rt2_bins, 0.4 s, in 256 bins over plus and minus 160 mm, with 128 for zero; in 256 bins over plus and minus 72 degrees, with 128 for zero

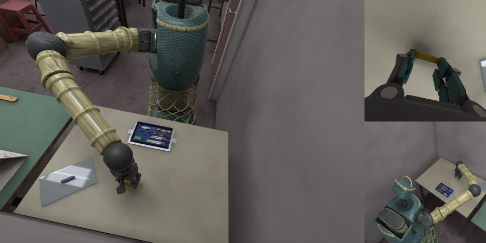R 845 -180 51, 1 0 -100, -24 -97 0, 49. Base. Camera 1061 -32 776, -60 8 -80, 0 99 10

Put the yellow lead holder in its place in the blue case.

0 58 134 153 128 122 131 163 128 128 128
